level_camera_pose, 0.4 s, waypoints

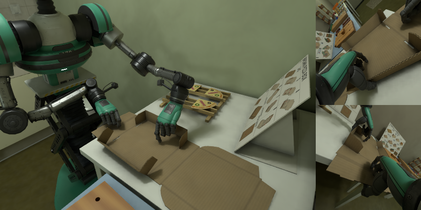R -208 526 720, 20 95 -25, 58 -32 -75, 30, tips 16 16 107, 16 77 107, 6 43 74, -10 40 66, -21 39 60. L 16 499 627, 5 100 5, 65 -7 76, 47, tips 14 -4 123, 15 -89 123, 6 -44 74, -10 -40 66, -21 -39 59. Base. Camera 1317, -2 50 86, 100 4 0
R448632430520595475558468425030t500500500i500500500m500500500r500500500l500500500 L504625407505600505565493576047t500500500i500500500m500500500r500500500l500500500 B500500500

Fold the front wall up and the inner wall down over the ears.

R447623424508599489557486419030m499500500r499500499 L504629407506599508565490575045t499495500i500496501
